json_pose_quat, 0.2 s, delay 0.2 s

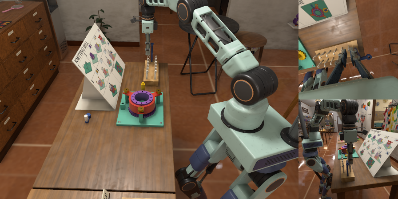R 183 -656 981, 0 0 -100, -33 -94 0, 14. Base. Camera 532 463 1573, -24 -74 -63, -95 30 0
{"arm": {"position": [0.183, -0.656, 0.981], "rotation": [0.001, -0.986, 0.169, 0.001], "gripper": 0.014}, "base": [0.000, 0.000, 0.000]}

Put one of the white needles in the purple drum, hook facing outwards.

{"arm": {"position": [0.183, -0.656, 0.977], "rotation": [-0.001, -0.985, 0.170, 0.000]}}
